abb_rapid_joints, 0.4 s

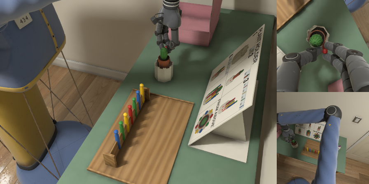R joints 116 2 -111 104 -67 23 57, 628 162 137, -5 -5 -100, -69 72 0, 2, tips 0 -13 177, 15 12 178, -15 10 178. Torso joints 613. Camera 790 -773 806, -22 68 -70, 97 26 -5
MoveAbsJ [115.6,2.4,-111.0,104.1,-67.2,23.2,56.8], vmax, fine, tool0;
g_MoveTo 1.8;
Set_thumb [0.0,-13.0,176.9];
Set_index [15.2,12.2,178.3];
Set_middle [-15.2,10.3,178.1];
Set_torso [612.8];

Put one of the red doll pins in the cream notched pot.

MoveAbsJ [115.6,2.4,-110.9,104.2,-67.2,23.2,56.8], vmax, fine, tool0;
g_MoveTo 13.9;
Set_thumb [0.0,-18.8,176.8];
Set_index [15.2,18.2,178.4];
Set_middle [-15.2,17.9,178.0];
